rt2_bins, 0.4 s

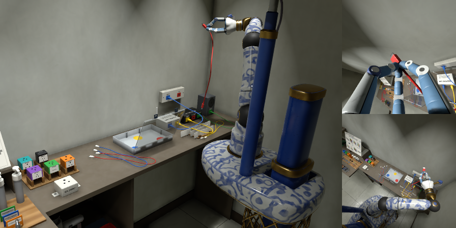R 566 -229 1402, 76 63 -15, -9 -13 -99, 1, tips 0 -8 146, 10 4 147, -7 3 148. Base. Camera -645 1065 1556, 70 -61 -36, -64 -77 5

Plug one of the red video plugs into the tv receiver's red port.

0 128 128 128 128 128 128 254 128 128 128 128 128 128 128 128 128 133 66 128
